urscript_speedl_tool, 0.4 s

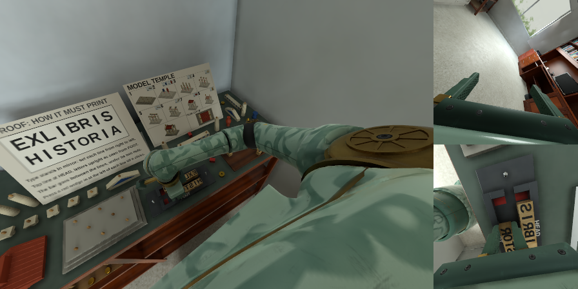R -149 550 206, 0 100 -1, -52 1 85, 25. L -239 755 -382, 29 25 -92, -66 -65 -38, 110. Base. Head -38 51. Camera 1381, 0 78 63, 100 0 0

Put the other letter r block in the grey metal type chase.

speedl(in_tool([-0.001, -0.001, 0.000, -0.01, 0.00, -0.02]), a=5) # right
rq_move(218) # right
speedl(in_tool([0.000, 0.000, 0.000, 0.00, 0.00, 0.00]), a=5) # left
rq_move(0) # left
set_base([0.000, 0.000, 0.000])
set_head([0.00, 0.00])
